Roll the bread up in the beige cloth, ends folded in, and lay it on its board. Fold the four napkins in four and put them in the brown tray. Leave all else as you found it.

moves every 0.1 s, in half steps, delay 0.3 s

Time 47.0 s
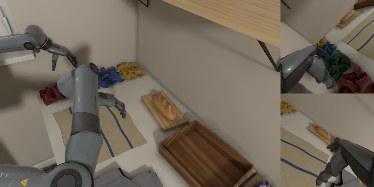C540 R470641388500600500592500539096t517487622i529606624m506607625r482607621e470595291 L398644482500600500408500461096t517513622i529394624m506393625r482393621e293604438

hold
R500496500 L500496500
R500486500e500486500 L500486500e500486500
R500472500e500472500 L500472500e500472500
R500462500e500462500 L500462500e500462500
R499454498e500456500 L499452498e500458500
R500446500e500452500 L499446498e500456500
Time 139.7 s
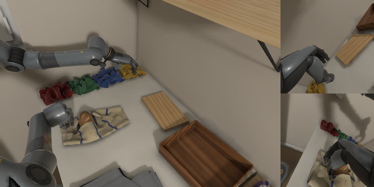C540 R418670395498600503472496596000t517542622i524556625m506557624r486558621e449593289 L488640461517597515405521476049t517486623i527421624m506420624r484420621e370605431

Rt500500501i500500499m500501500
R497502500499498498500t501495501i500505500m500505500r499506500
R496504498498496497500t501498501i500503500m500504500r500504500
R496508498499494498500t501494500i501506500m500506500r499506500
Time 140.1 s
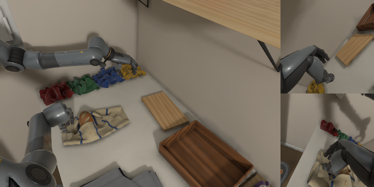C540 R418670395498600503472496596022t516528623i525566625m506565625r486565621e449593289 L488640461517597515405521476049t517486623i527421624m506420624r484420621e370605431

R496512501499494498500t500490500i501509500m500509500r499509500
R497514502t500486500i501514500m500514500r499512500
R498512501t500488500i501512500m500512500r499512500
R499508498498500501500
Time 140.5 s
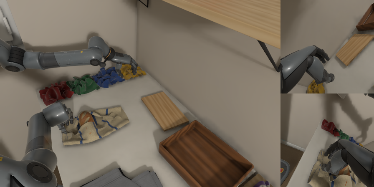C540 R417671395499600502470497595029t517524624i526570625m506570625r485570621e449593290 L488640461517597515405521476049t517486623i527421624m506420624r484420621e370605431

hold
Rt500498500
hold
hold
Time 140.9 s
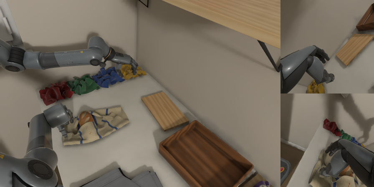C540 R417674395499600501468499595057t517510624i527584625m506584625r484584621e449593292 L488640461517597515405521476049t517486623i527421624m506420624r484420621e370605431

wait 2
R497514500499502498500
R493534498499506498500
R493534498
R498518497502502499500
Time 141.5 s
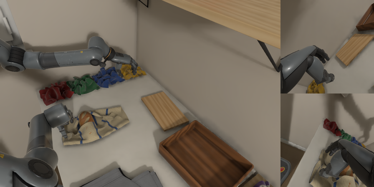C540 R417675395500600501469499595060t517508624i527585625m506585625r484585621e448594292 L488640461517597515405521476049t517486623i527421624m506420624r484420621e370605431

R500508497m500501500
hold
hold
Rt500501500
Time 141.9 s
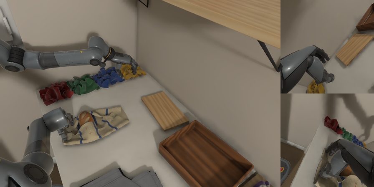C540 R416679395500600502471498596060t516508624i527585625m506584624r484585621e445597292 L488640461518597515405521476049t517486623i527421624m506420624r484420621e370605431

Rm500502501
Ri500499500m500500501r500499500
Rt500502500r500496500
Rt501508500i500496500m500498500r501494500
Rt501514499i499492500m500496500
R500508497t501517498i499491499m500495499r500497500
Rt501515498i499491499m500493499r500496500
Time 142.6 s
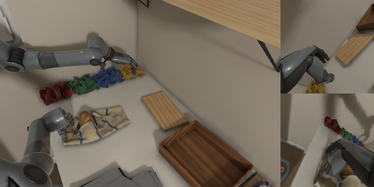C540 R416679395500600502471498596059t516508624i527584625m506584625r484582621e445597292 L488640461517597515405521476049t517486623i527421624m506420624r484420621e370605431

Rt501512498i499491499m500492499r501494500
Rm500493500r501493500
R502508496t500501500r501493500
R502508496t500498501m500497501r501494500
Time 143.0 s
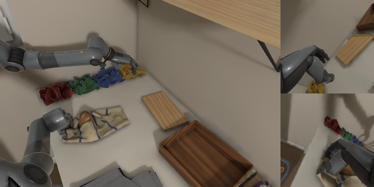C540 R416679395500600502471498596035t517525622i526575624m506577623r485577621e445597292 L488640461517597515405521476049t517486623i527421624m506420624r484420621e370605431

Rt499497502
R502510496500502500500t499497502i500500501r500499500
Rt499494502i500502501m500501501r500503500
Rt499494501m500500501
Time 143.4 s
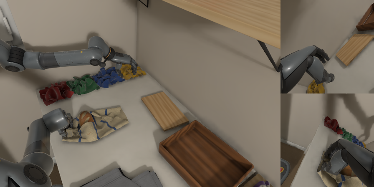C540 R416679395500600502471498596026t518528622i526570624m506572624r485568621e445597292 L488640461518597515405521476049t517486623i527421624m506420624r484420621e370605431

R502508496t499495501i500500501r500501500
Rt500498500r500496500
Rt500504500i500497500m500499500
R504510495t501510498i500494498m500497499r500496500
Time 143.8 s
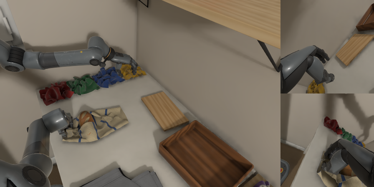C540 R416679396500600503472497596027t517527623i526570624m506571624r485570621e444598291 L488640461518597515405521476049t517486623i527421624m506420624r484420621e370605431

Rt501515497i499492498m500496499
R502508496i499493498m500496499r500498500
R500506497500500500500t501508498m500497500r500498500
Rt501505499i500496499m500497500r500497500
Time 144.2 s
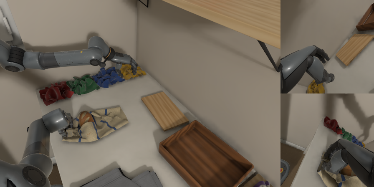C540 R416679395500600503472497596019t517532622i525566624m506569624r486566621e444598291 L488640461518597515405521476049t517486623i527421624m506420624r484420621e370605431

R502506496i500497500m500497500
R502508496i500497500r500498500
Rt500503499i500497500m500498500r500498500
R503508498498500501500i500497499m500497500r500498500
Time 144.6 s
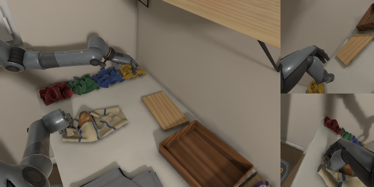C540 R416679395500600503472497596004t518542620i525560622m506565623r486563621e444598291 L488640461517597515405521476049t517486623i527421624m506420624r484420621e370605431

Rt500504499i500497499r500498500
R502508496500500500500
Ri500497500r500499500
R502510496t501504499r500499500
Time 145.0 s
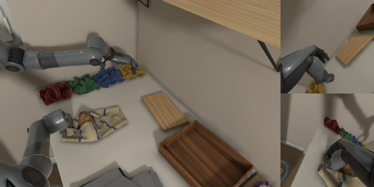C540 R416679395499600504472496596001t518543620i525559623m506562623r486561621e444598291 L488640461518597515405521476049t517486623i527421624m506420624r484420621e370605431

Ri500496499m500498500
R502508496t501505498r500499500
Ri500496499r500499500
hold
Rr500499500
hold
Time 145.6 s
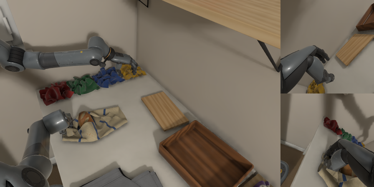C540 R416679395499600505471495596000t518543620i525558623m506561623r486559621e444598290 L488640461518597515405521476049t517486623i527421624m506420624r484420621e370605431

Rm500498500
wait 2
R505494496t501508497i500494498
R509478498496500501500t501510496i499493498m500497499
R512466503t501510496r500499500
R511462504500502503500
R515464506t502510496i499493497m500497499r500499500
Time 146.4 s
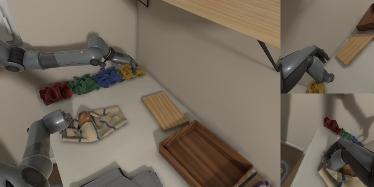C540 R416678395499600504472496596000t517543620i525558623m506560623r486558621e444598290 L488640461517597515405521476049t517486623i527421624m506420624r484420621e370605431

R518468507500500503500r500499500
R519470508501500504500
R523472510501502504500
R526472511501502504500
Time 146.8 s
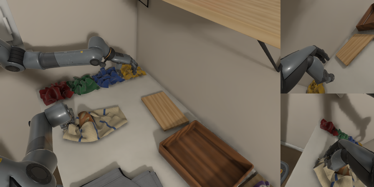C540 R420669396498600503472496596000t517544620i525558623m506559623r487557621e450592290 L488640461518597515405521476049t517486623i527421624m506420624r484420621e370605431

R527474512502502503500
R528478511504502505500
R530480513502502506500
R531484511501502504500
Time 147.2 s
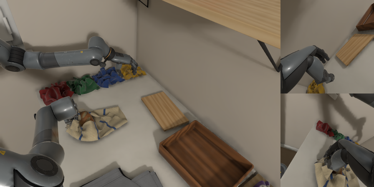C540 R424664398495600504473495596000t517544620i525558623m506559623r487557621e453588291 L488640461517597515405521476049t517486623i527421624m506420624r484420621e370605431

R533486513502502503500
R534488515502502503500
R535490513501500504500
R534494512502500506500
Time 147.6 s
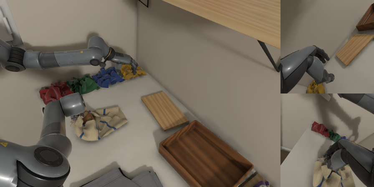C540 R431660401491599505475492597000t517545620i525558623m506559623r487557621e457583293 L488640461517597515405521476049t517486623i527421624m506420624r484420621e370605431

R534498515504502505500
R534502515504502505500e513474523
R535506513502502506500
R535508513502502506500
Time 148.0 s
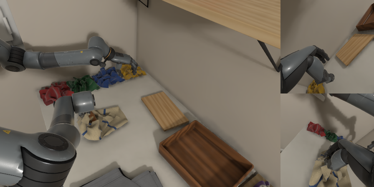C540 R438659404487599507476490597000t517545620i525558623m506559623r487557621e460578296 L488640461517597515405521476049t517486623i527421624m506420624r484420621e370605431

R533512513502502506500
R533516510502502506500
R531518511502502506500
R527520509502502506500
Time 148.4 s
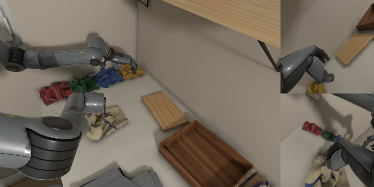C540 R446660407483598509478487597000t517545620i525558623m506559623r487557621e463573301 L488640461517597515405521476049t517486623i527421624m506420624r484420621e370605431

R524524509504502505500
R523528507504502505500
R520530507502502506500
R518534504502502506500m500497499
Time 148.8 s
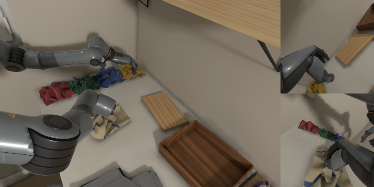C540 R452665410479597511480484597000t517545620i525558623m506559623r487557621e461575305 L488640461517597515405521476049t517486623i527421624m506420624r484420621e370605431

R514536502502502503500i499492498
R507526500501500502500
hold
hold
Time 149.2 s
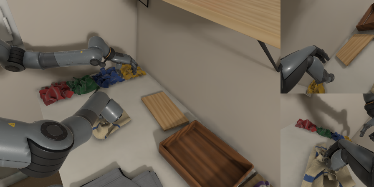C540 R456670412475596514482481597000t517545620i525559623m506559623r487557621e455583308 L488640461518597515405521476049t517486623i527421624m506420624r484420621e370605431

hold
hold
R496514495
R496510495
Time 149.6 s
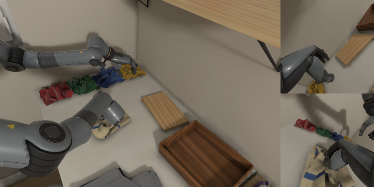C540 R457671412474595515482480596000t517546619i525560624m506559623r487557621e453585309 L488640460518597515405521476049t517486623i527421624m506420624r484420621e370605431

R498508497
R498506497
Rr500499500
hold
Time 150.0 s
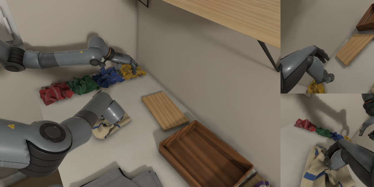C540 R457671412474595515482480596000t517546619i525559624m506559623r487557621e453585309 L488640461518597515405521476049t517486623i527421624m506420624r484420621e370605431

hold
hold
hold
hold
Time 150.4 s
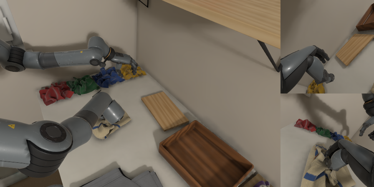C540 R457671412474595515482480596000t517546619i525559624m506559623r487556621e454585309 L488640461518597515405521476049t517486623i527421624m506420624r484420621e370605431

R503500498
R507496500
R512494503500502500500t502509497i499490496m500497499
R515492506t501503500i499493498m500499500
R515494506500502500500t500498502i500496499m500500501
R516496508500504500500t500499501r500499500
R518500507i500495499m500499500
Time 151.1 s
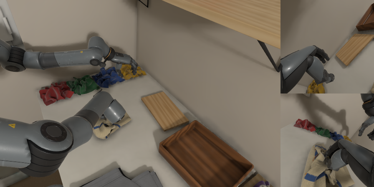C540 R458670412474595515483481597000t517546620i525559624m506558623r487556621e454585309 L488640461517597515405521476049t517486623i527421624m506420624r484420621e370605431

R516502508500504500500t501502499r500498500
R516506505t501503499
R518506507502504499500m500499500
R516508508
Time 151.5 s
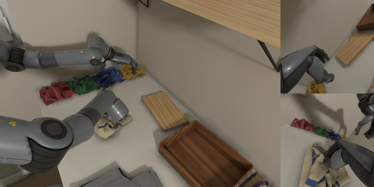C540 R462669414474595515485480597000t517543621i524558624m506559624r487555621e453584311 L488640461517597515405521476049t517486623i527421624m506420624r484420621e370605431

R515510506499504498500
R515510506m500499499
R514510505500504500500
R507506502
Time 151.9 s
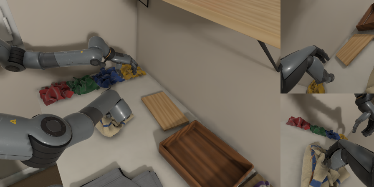C540 R466671415475595516488480597000t517543622i524557624m506558624r487554621e451585315 L488640461517597515405521476049t517486623i527421624m506420624r484420621e370605431

hold
R500502500
hold
hold
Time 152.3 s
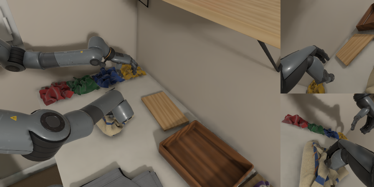C540 R468672416475595517490480598000t517543622i524557624m506558624r487554621e450586318 L488640461517597515405521476049t517486623i527421624m506420624r484420621e370605431

hold
R505500504500502497500
R512500509501504494500e503490508
R513500510501506494500
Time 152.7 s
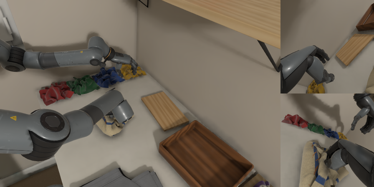C540 R468672416475595517490480598000t517543622i524557624m506558624r487554621e449586318 L488640461517597515405521476049t517486623i527421624m506420624r484420621e370605431

R514500509501506494500
R513504510501506494500
R513506510501506494500
R512508509501506494500
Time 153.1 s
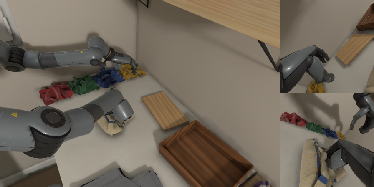C540 R470672418479596518492480598000t517543622i524557624m506558623r487554621e450585319 L488640461517597515405521476049t517486623i527421624m506420624r484420621e370605431

R512508509501506494500
R512510509500506493500
R509510508500506493500
R505506504
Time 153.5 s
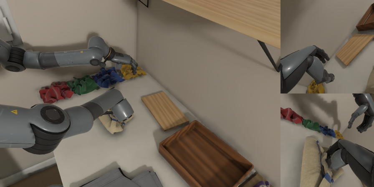C540 R473674420483597519495480598000t517543622i524557624m506558623r487554621e449585322 L488640461517597515405521476049t517486623i527421624m506420624r484420621e370605431

hold
hold
Rt501502499i500497499r500501500
Rt500496501i500501500m500502501r500504500
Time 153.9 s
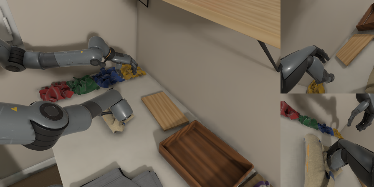C540 R475675421488597519499480598000t517543622i524557624m506558623r487554621e447585324 L488640461517597515405521476049t517486623i527421624m506420624r484420621e370605431

Rt500490502i500505500m500505501r499508500
Rt500488502i501506501m500505501r499508500
hold
R500500500i500502500r500503500
hold
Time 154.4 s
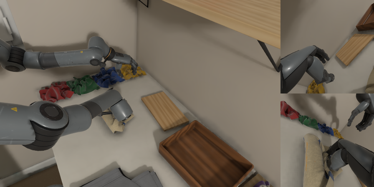C540 R475675421488597519498480598003t517539622i525558624m506560624r487557621e447585324 L488640461517597515405521476049t517486623i527421624m506420624r484420621e370605431

R500500500
Rt500496500i500505500m500505500r500505500
R501498502t500495500
R503496500
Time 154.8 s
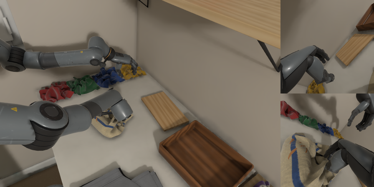C540 R475675421488597519498480598016t517530624i525563625m506563625r486563621e447585324 L488640461517597515405521476049t517486623i527421624m506420624r484420621e370605431

R503492500t500494500i501506500m500506500r500506500
R503488500t500496500i500504500m500504500r500504500
R504480502t500495500i500504500m500504500r500504500
R507470502500504500500t500497500i500502500m500502500r500502500
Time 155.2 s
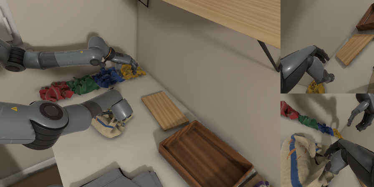C540 R476675422488597519498480598025t517526624i525567625m506567625r486568621e447585324 L488640461517597515405521476049t517486623i527421624m506420624r484420621e370605431

R505460504500508497500
R501462502499510496500
R498470497500510497500e539448485
R501478494502510496500e532452489
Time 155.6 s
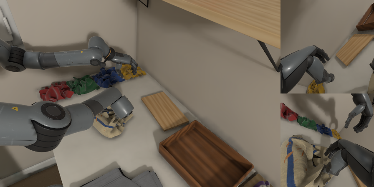C540 R477670422489597519500481598035t517521624i526572625m506572625r485573621e453581319 L488640461517597515405521476049t517486623i527421624m506420624r484420621e370605431

R496480495502508496500e521472484
R482480499503506500500
R479478496503508500500
R485474487502516496500
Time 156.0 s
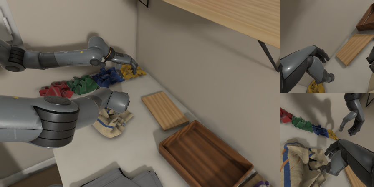C540 R477664421493598520506480598036t517520624i526573625m506573625r485573621e459573317 L488640461517597515405521476049t517486623i527421624m506420624r484420621e370605431

R485468481501522492500
R473470475503526490500
R460476470506530488500
R449482463507534490500
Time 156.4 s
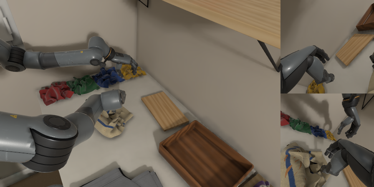C540 R473659420496598522513479597036t517520624i526573625m506573625r485573621e457581306 L488640461517597515405521476049t517486623i527421624m506420624r484420621e370605431

R444488460508534494500
R457492467506524495500
R481498485
R496502498500502500500
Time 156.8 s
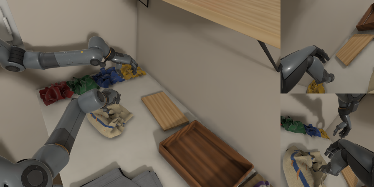C540 R466653414508597525532474591036t517520624i526573625m506573625r485573621e442600292 L488640461517597515405521476049t517486623i527421624m506420624r484420621e370605431

hold
hold
hold
hold
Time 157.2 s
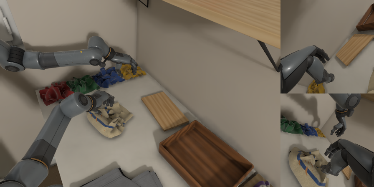C540 R461651410513596527542470586036t517520624i526573625m506573625r485573621e432606287 L488640461518597515405521476049t517486623i527421624m506420624r484420621e370605431

R497498500
hold
hold
hold
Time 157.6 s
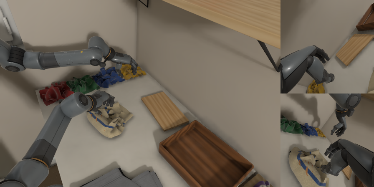C540 R461652410513596526542471586036t517520624i526573625m506573625r485573621e432606288 L488640461517597515405521476049t517486623i527421624m506420624r484420621e370605431

hold
Rt506503500i501506500m500502500
Rt531518497i502519500m500512502r499506501
Rt549538484i505548489m500544500r498519502
Rt545556467i506557478m500563489r495550492
